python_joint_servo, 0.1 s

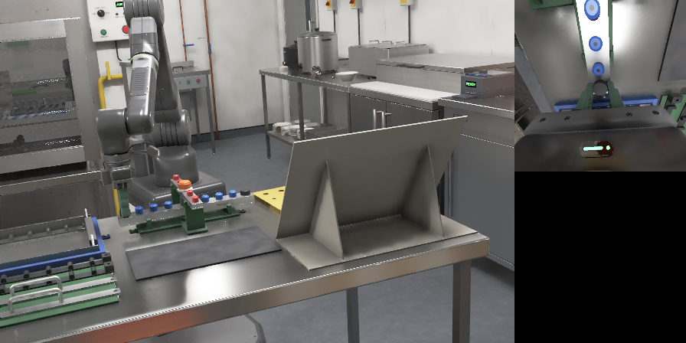R joints 30 37 93 0 50 71, 426 -291 63, 0 0 -100, 98 -19 0, 26. Torso joints 469. Base. Camera 1858 -686 524, -85 47 -26, 50 86 -8
arm.servo_j([0.529, 0.639, 1.624, -0.005, 0.880, 1.233])
arm.gripper.move(0.026)
torso.move(0.469)
base.move(0.000, 0.000, 0.000)

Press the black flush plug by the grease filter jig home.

arm.gripper.move(0.037)
